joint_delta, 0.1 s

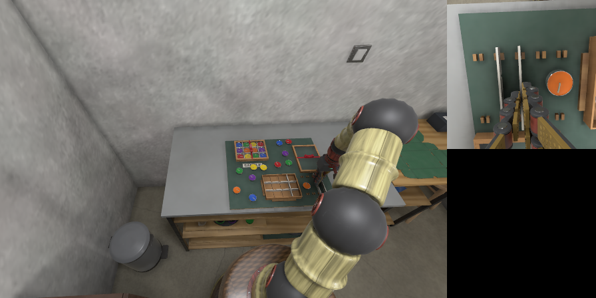R joints 51 30 33 83 1 33 -37, 402 -463 39, 0 1 -100, 27 96 1, 2. Torso joints 236. Base. Camera 49 161 943, 60 -20 -77, -31 -95 0

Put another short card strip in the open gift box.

R499494498503500504501498 B500500500
